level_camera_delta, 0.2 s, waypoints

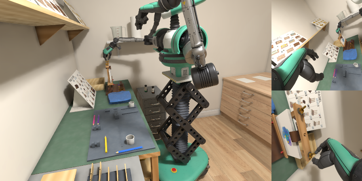R -321 230 1675, -22 85 47, -82 10 -57, 6, tips 15 32 124, 16 62 126, 6 44 75, -10 40 66, -21 39 60. L 43 -11 758, -37 87 33, 63 50 -59, 57, tips 15 -11 124, 23 -83 126, 6 -82 126, -10 -40 66, -21 -39 59. Base. Camera 1315, -3 34 94, 100 8 0

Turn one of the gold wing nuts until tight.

R499511500498482501499t500500500i500500500m500500500r499500500l500500500 L499500500t500499500r500500500l500500500 B500500500
